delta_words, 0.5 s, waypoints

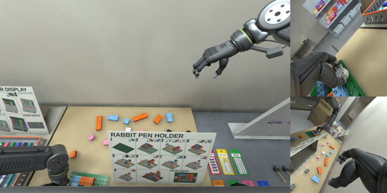R 220 281 322, -1 100 0, -100 -1 7, 51, tips 13 7 105, 20 71 105, 6 71 105, -8 34 56, -18 33 50. L -359 667 3, 2 100 0, 16 -1 99, 25, tips 13 -19 104, 21 -57 105, 6 -57 106, -9 -36 47, -18 -35 43. Base. Head 0 52. Camera 703, 0 78 62, 100 0 0

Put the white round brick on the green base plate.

R right 0 tipaway 0 open 1t500500500m500500500r500500500l500500500 L down 6 tipaway 0 close 15t501488497i499507498m499507497r500501500l500500500 B500500500 E501501
